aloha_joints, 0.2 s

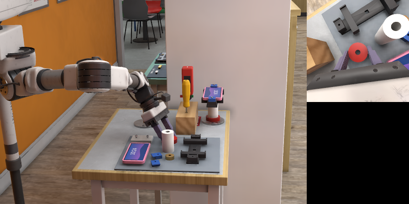R joints 37 102 -104 123 -118 80 111, 723 116 23, 48 -16 -86, -33 -95 0, 55. Torso joints 630. Base. Camera 859 -1475 665, -11 95 -30, 99 11 -3
[0.641, 1.781, -1.820, 2.141, -2.051, 1.404, 1.931, 0.50, 0.630, 0.000, 0.000, 0.000]

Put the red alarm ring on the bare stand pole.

[0.645, 1.798, -1.794, 2.149, -2.024, 1.416, 1.926, 0.41, 0.630, 0.000, 0.000, 0.000]
